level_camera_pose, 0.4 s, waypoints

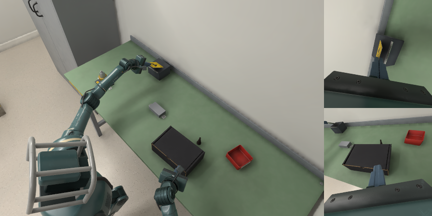R 77 978 410, 33 58 75, 92 0 -40, 0. L -88 1003 1146, 61 52 59, -37 85 -37, 0. Base. Camera 1136, 0 79 61, 100 0 0
R519744352533558575592500460000 L478751536561552559463585463000 B500500500

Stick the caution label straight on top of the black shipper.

R525746357517559579598499480000 L476737523561552559463585463000
